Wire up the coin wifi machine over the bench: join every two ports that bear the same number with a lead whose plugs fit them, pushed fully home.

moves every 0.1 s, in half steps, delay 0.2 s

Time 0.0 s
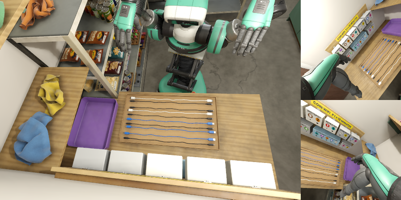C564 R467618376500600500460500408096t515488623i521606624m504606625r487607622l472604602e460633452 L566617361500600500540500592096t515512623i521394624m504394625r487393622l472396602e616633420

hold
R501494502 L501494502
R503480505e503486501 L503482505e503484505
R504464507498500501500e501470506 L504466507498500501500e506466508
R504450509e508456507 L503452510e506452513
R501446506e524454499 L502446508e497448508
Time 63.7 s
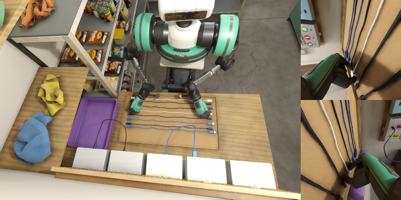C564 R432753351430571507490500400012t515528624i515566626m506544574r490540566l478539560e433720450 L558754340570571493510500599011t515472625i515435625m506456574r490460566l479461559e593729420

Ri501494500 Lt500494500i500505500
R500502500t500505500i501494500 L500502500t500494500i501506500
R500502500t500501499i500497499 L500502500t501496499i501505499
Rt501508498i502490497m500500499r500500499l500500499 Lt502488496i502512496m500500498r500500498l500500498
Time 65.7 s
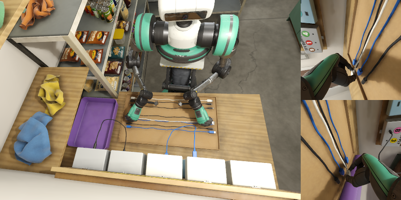C564 R430745334429570507490501400005t515532625i516560626m507544567r490542560l479540554e436725433 L557747323571570493510499599005t515467625i516439626m507456567r490458559l478459554e586731407

L500500500
hold
hold
hold
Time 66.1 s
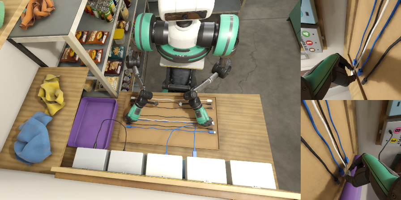C564 R430746334430571507490500400005t515532625i516560626m507544568r490542560l479540554e436725433 L557747323571570492511500599005t515467625i516439626m507456567r490458559l478460554e586731407

hold
R500506500 L500506500
R499512498 L500514500m500500501r500501501l500500501
R500516500m500500501r500499501l500500501 L500516500t500495499
R500514500t500504499i500496499l500500502 L500514500i500505499m500500502r500500502
R500510500t501504499r500499502 L500510500t500496499l501501501
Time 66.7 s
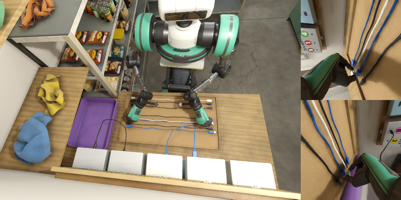C564 R430747334430571507490500400005t515532625i516560626m507544568r490542560l479540554e436725433 L557749323571570493511500599005t515467625i516439626m507456567r490459560l478460554e586731407

R500506500m500500501 L500506500i500504499m500500502r500500501
R500506500t501503499m500500502 L500504500
R500506500t500503499r499500501l501500501 L500506500r500501501l500500501
R500508500 L500508500
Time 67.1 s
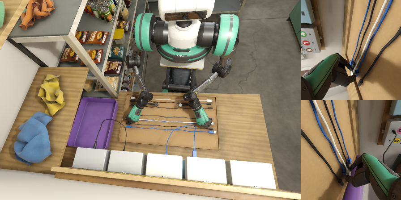C564 R430749334430571507490500400006t516532625i515560626m507544569r491541562l478540556e436725434 L557751323571570492511500599005t515467625i515439626m507456569r490459562l479460556e586731408

R500510500 L500510500m500500501
hold
Lt502496499
Rr500500501
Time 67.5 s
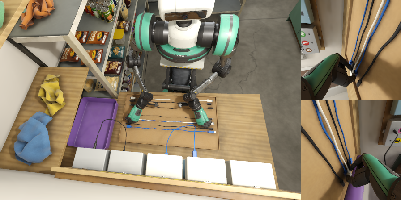C564 R430751334429570507490500400006t515531624i515560626m507544570r490541562l479540557e437725434 L557752323571570492511500599005t514467625i515439626m507456570r491460562l479460556e586731408

hold
hold
hold
hold
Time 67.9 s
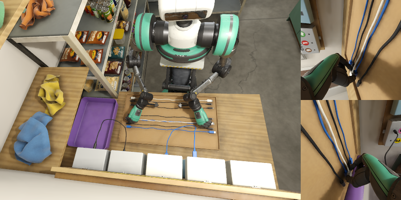C564 R430751334429571507490500400006t515531624i515560626m507544570r490541563l479540557e437725434 L557752323571570492511500599005t514467625i515439626m507456571r491460562l479460557e586731408

hold
R502484499 L497484499501502502500
R504466496502496499500t502508498i501492497l500499500 L491464500501504502500t502491498i501508498
R510450488502490499500t502515496i502485495m500500499r500500498l500500499 L477442498500514500500t502484495i502515495m500500498r499499499l500500499
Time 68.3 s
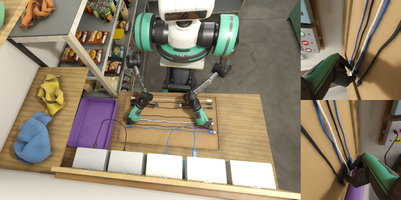C564 R430751334429571507490500400006t515531624i515560626m507544570r490541563l479540557e437725434 L557752323571570492511500599005t514467625i515439626m507456571r491460562l479460557e586731408

R518444482504484498500t502514496i502487495m500500497r500500497l500500498 L461430497500524500500t501486496i502513496m500500497r500500497l500499498
R524444477505478497500t501511497i501490497e483492470 L448426499500530500500t501489497i502511496l501499498
R526448471507472496500m500500497r500500497l501501498 L439428499500534500500m500500497r500500497l501499498
R525452470507470496500m500500497l501501498 L434430497500538500500m500500497r500499497l500499498
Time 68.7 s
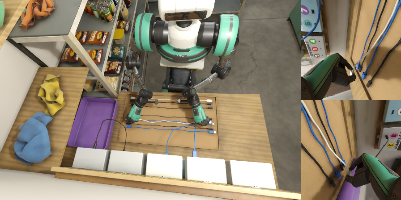C564 R433740331430571502499502400005t515532624i516559626m507544569r490541561l478540555e436725431 L551739322569571484523500597004t515466625i515439626m507456569r490459561l478460555e585731406

R528454471505468497500t501512497i502488496m500500497r500501497l500501498 L431430496500538500500m500500497l500500498
R528454471504466498500t501514496i502486495m500500497l500500498 L428428495501536502500t502487496i502513496m500500497l500500498
R527456469505464497500t502516495i503484494r500501498l500500498 L428426495501536502500t501489497i501511497r499499498l500499498
R526456467504464496500t502518494i503482493m500501498r500501498l500501498 L426426494500536500500m500499498e451488446
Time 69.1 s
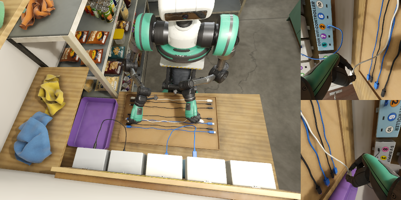C564 R439730324432572490522507403005t515532624i516559626m507544565r490541558l478541553e432723424 L536724321562571466548500588004t515467625i516440626m507456565r490459558l479459553e580731399

R528458466503464496500t502520493i503481492 L427426492500534500500t502488496i502512496
R528460466503464496500t503522492i504479491r500501499 L425426488503534501500r500499499
R528464466503466496500 L426426485501534502500e455466422
R529466463502466495500r500501500 L426426481501534502500t501485495i502514495r500499500e478450397
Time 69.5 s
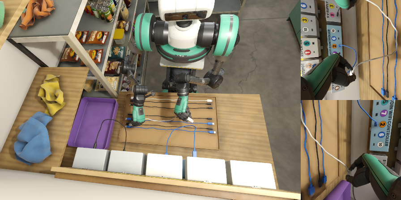C564 R445721317438574474547509412005t515533624i516559625m507545563r490542556l478542551e429720417 L520708319551571452569499572004t515467625i515440626m507455563r490458556l478458551e569729388

R530470461502466495500i501479491 L429428475500532500500t502483495i503516495e484440396
R531470460500464496500 L429430470501534502500t502481494i503518494e480436410
R530476461500464496500 L429432468501534502500t502479493i503520492e487432415
R528478462499464494500t506521492 L430434463499534503500t502478492i503522491e498424419
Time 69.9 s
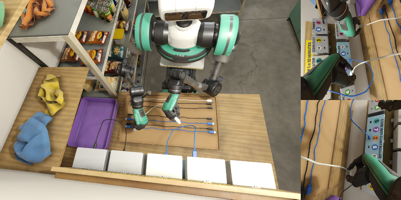C564 R452714309448576461567509427004t514533624i520559626m507545563r490543556l478542551e427716409 L504693314539571441584499554004t515466624i516440626m507455563r490457556l478458551e561719369

R528480462497464495500 L433438460499534503500t503478492e507418425
R527482464495464494500 L437446458500534504500e514418433
R524484468493464495500 L439452459500534504500e518420442
R518486473491464495500t507521492i500478490 L444460459500532504500e519426453
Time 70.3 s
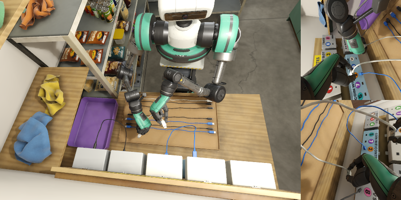C564 R459710300463577448585506447004t514533624i520559626m507545563r490543556l478542551e427713402 L488679306523571433595499531004t515466624i515440626m507455563r490457556l478458551e560703352

R514490475491464495500 L447464457500530504500e517432462
R511492472489464496500i501479491 L450470453500530504500e514436471
R510492466489464496500 L452474448500530504500e512436474
R507492456489468496500 L460480437500526504500e505444482
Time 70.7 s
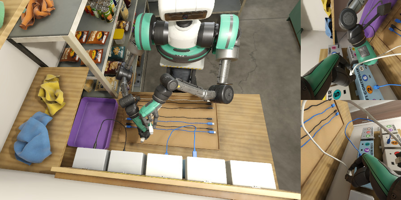C564 R463707293480574436596500471004t519533624i516558625m507545563r490543556l478542551e427711398 L475671297506571430600500509004t515466625i515440626m507455563r490457556l478458551e562687341

R505494451492476497500t500522492i504480492 L468484431500520504500e491460491
R501496453495484498500t498519494i503483494 L479490439500512504500e485474496
R499500462t498512496i502489496 L489498454499506503500
R499498480t498510498i501490497 L497500475
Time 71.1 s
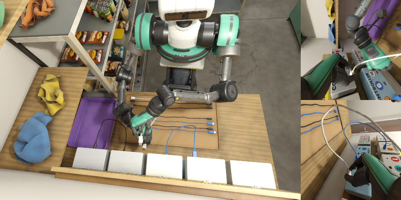C564 R465705284496570429600497491004t520533624i516559626m507545563r490543556l478542551e428708391 L467667285493571430600501491004t515466625i515440626m507455563r490457556l478458551e562674338

Lt502481493i503519492
Rt499510497 Lt502488496i502513495
Lt502490497i502510497
hold
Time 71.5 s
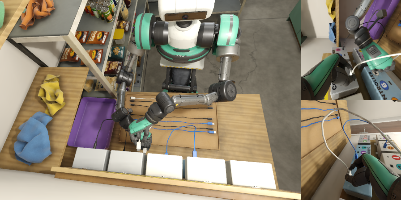C564 R465705280497570428600497493005t518533625i516560626m507545563r490543556l478542551e430706387 L466667280491571430599502490004t515466625i515440626m507455563r490457556l478458551e560672337

Lt501489497
hold
hold
hold
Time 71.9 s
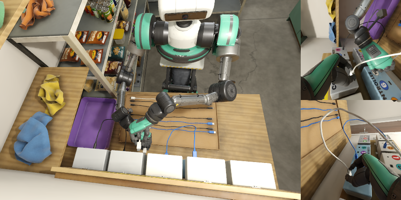C564 R465705280497569428600497493005t517533624i516560626m507545563r490543556l478542551e430706387 L466667280491571430599502490005t515467625i516439626m507455563r490457556l478458551e560673337

hold
hold
hold
R501496493503494505500 L502498495504500498500
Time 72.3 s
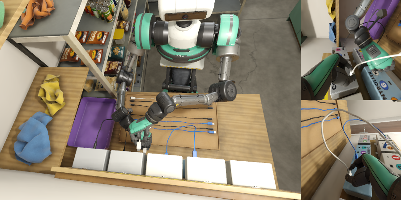C564 R465705280497569428600497493005t517533624i516560626m507545563r490543556l478542551e430706388 L466667280491571430599502490004t515467625i516439626m507455563r490457556l478458551e560673337

R501494488505490511500 L500496491505500497500
R502494490 L500496491
R501498497502498504500 L500498496502500499500
R500498500
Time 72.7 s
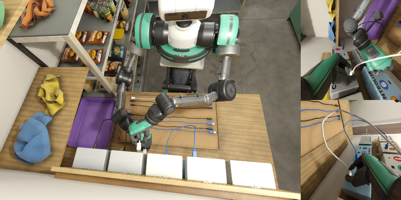C564 R465705278497571430600501497005t517533624i516560626m507545563r490543556l478542551e430703385 L466667279492573432599501490004t515467625i516439626m507455563r490457556l478458551e559671337

Rt499510497i501489496
hold
hold
hold
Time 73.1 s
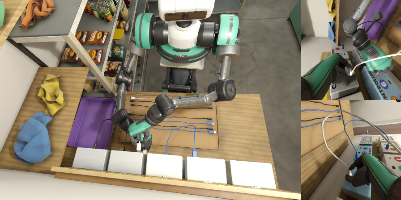C564 R465704278497571430600502498005t516532624i516560626m507545563r490543556l478542551e430703384 L466667278492573432599501490004t515467625i516439626m507455563r490457556l478458551e559671337

hold
hold
R502500499502502499500 L500500500
R503500496502504499500 L499500498
R502500495502504499500 L500500496
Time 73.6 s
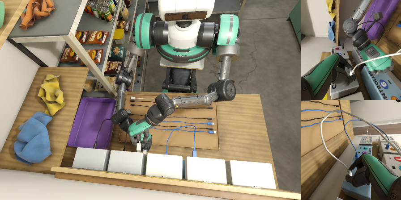C564 R465704278497571430600502498005t516532624i516559626m507545563r490543556l478542551e430703384 L466667278492573432599501490004t515467625i516439626m507455563r490457556l478458551e559671337

R501500493 L500500491
R499500489 L500500487
R499500485 L501502484
R498500487t500512497i502489497 L500502487t502488497i501512496
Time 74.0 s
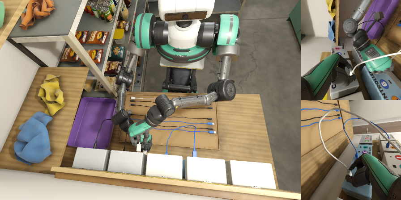C564 R465705277496572431600501495005t516532624i516559626m507545563r490543556l478542551e431702383 L466667277492573432599501490004t515467625i516439626m507455563r490457556l478458551e559670337

Rt499514496i502487496 Lt501486496i501514495
Rt499516495i502484495 L502502490501500502500t501484495i502517494
Rt499517494i503482493 Lt500482494i503518493
Rt500519493i504480492 L504504489500500500500t501480493i504520492
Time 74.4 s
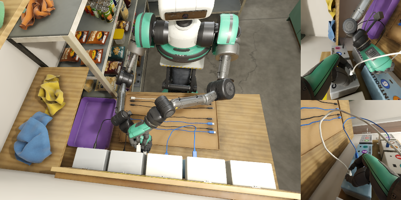C564 R465705276496572431600502495005t517533624i516560626m507545563r490543556l478542551e431701382 L465667276492573432599501490004t517466625i515440626m507455563r490457556l478458551e558670338

Rt500521492i504478491 L502504490t501478492i504522491
hold
Lt500478492
hold
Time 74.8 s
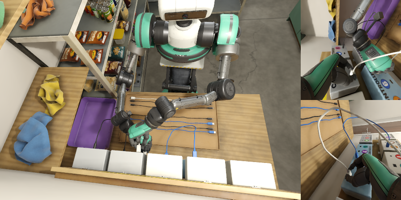C564 R465705276496572431600502495004t517533624i518559626m507545563r490543556l478542551e431701382 L465667276492573432599502489004t517466625i517440626m507455563r490457556l478458551e558670338

hold
hold
hold
hold
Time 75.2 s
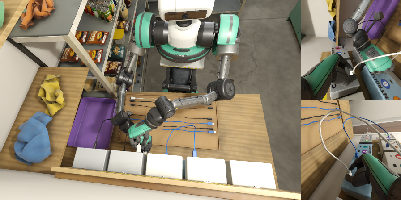C564 R465705276496572431600502495004t517533624i516559626m507545563r490543556l478542551e431701382 L465667276492573432599501489004t517466625i516440625m507455563r490457556l478458551e558670338

R499502489t501530487i506470485 L505502487t501469486i506530485
R497502486t501534484i506466481 L505502482t502465483i507534482
R496502484t501535483 L504504480t502464482i507535481
R497502481i507466481 L505506478t501465483
R497506477 L505510473
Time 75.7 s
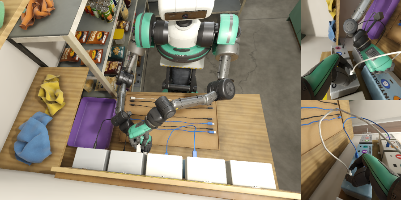C564 R465705276496572431600502496004t517533624i516559626m507545563r490543556l478542551e432701381 L465667276491573432599502489003t518465624i516440625m507455563r490457556l478458551e558670338

R497506475 L504510471
R496504478 L504508471
R496500479 L504504471
L505506473t502465482
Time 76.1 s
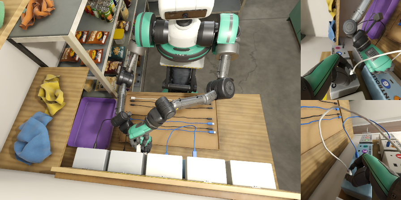C564 R465705275496572431600502496003t518534624i516559626m507545563r490543556l478542551e432701380 L465667276491573432599502489003t518465624i516440625m507455563r490457556l478458551e557670338

R496506479 L505510473
hold
Rt499533484i507465480
hold
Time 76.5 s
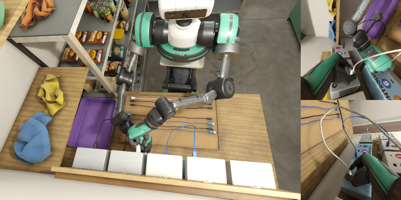C564 R465704275496572431600502496003t519534624i516559626m507545563r490543556l478542551e432700380 L465666275491573432599501489002t519465624i516440626m507455563r490457556l478458551e557669338

hold
hold
hold
R495506480t498534484 L507512470
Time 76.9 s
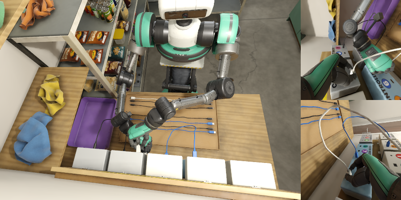C564 R465705275496572431600502496003t518534624i516559625m507545563r490543556l478542551e432700380 L465666275491573432599501489002t519465624i516440626m507455563r490457556l478458551e557669338

L509514469
R495502480 L509510469
R495500480 L507506470
R495502480 L507508470
R495508480 L508514471
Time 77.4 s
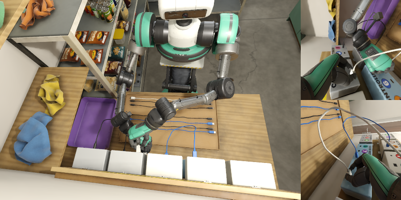C564 R465705275496572431600502496003t518534624i516559625m507545563r490543556l478542551e432701380 L465667275491573432599502488002t520464624i516439626m507455563r490457556l478458551e557669338

R495506480 L508512471
R496502479t497533484 L508508471
R496502479 L508508471
R495506480 L508512471
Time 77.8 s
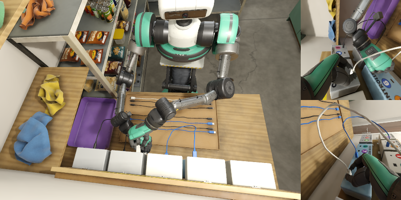C564 R465705275496572431600501496003t518534624i516559625m507545563r490543556l478542551e432700380 L465667275491573432599502488002t520463624i516439626m507455563r490457556l478458551e557669338

hold
hold
hold
hold
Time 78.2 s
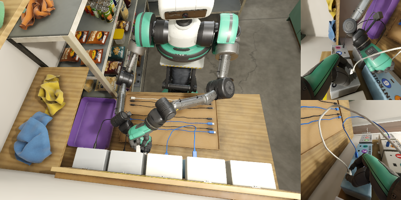C564 R465704275496572431600501496003t517534624i516559625m507545563r490543556l478542551e432700380 L465667275491573432599502488002t520463624i516439626m507455563r490457556l478458551e557669338

hold
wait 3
R496506479 L509512469
R496508479 L510514466
R496504479 L513510467
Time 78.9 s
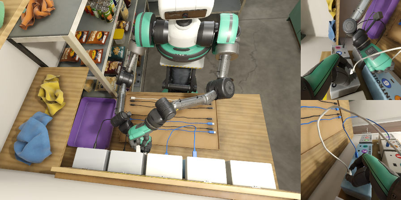C564 R465704275496572431600501496003t517534624i516559625m507545563r490543556l478542551e432700380 L465667275491573432599502488002t520463623i516439626m507455563r490457556l478458551e557669338

R496502479 L511506468
R496504479 L511510468
R496508479t497533484i507464479 L509514469
R496506479 L509512469
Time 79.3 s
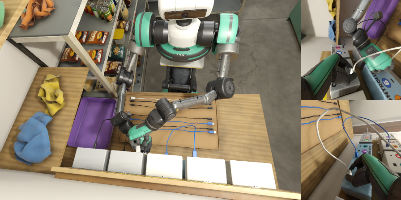C564 R465705275496572431600501496003t517534624i516559625m507545563r490543556l478542551e432700380 L466666275491573432599502488001t521462623i516438626m507455563r490457556l478458551e557669338

R496502479 L509508469
L510510471
R498504479 L510512471
R498506479
